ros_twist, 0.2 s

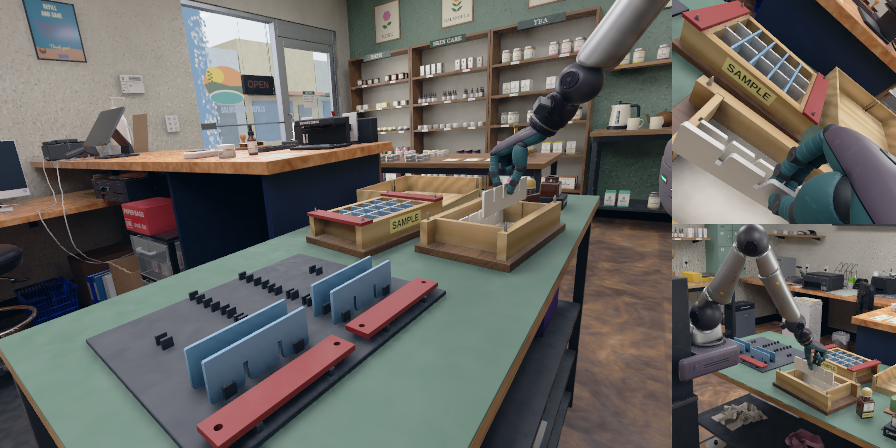R 402 -238 128, 2 0 -100, 99 -13 2, 0, tips 15 40 125, 23 55 126, 6 55 125, -10 42 57, -21 39 55. Base. Camera 178 621 291, 62 -74 -26, -78 -63 -8

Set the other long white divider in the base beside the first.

twist: {linear: {x: 0.003, y: 0.003, z: -0.018}, angular: {x: -0.14, y: -0.02, z: 0.03}}
gripper: {position: 0.000}
thumb: {thumb_x: 0.000, thumb_y: 0.000, thumb_z: 0.000}
index: {index_x: 0.000, index_y: 0.000, index_z: 0.000}
middle: {middle_x: 0.000, middle_y: 0.000, middle_z: 0.000}
ring: {ring_x: 0.000, ring_y: 0.000, ring_z: 0.000}
little: {little_x: 0.000, little_y: 0.000, little_z: 0.000}
cmd_vel: {linear: {x: 0.000, y: 0.000}, angular: {z: 0.00}}
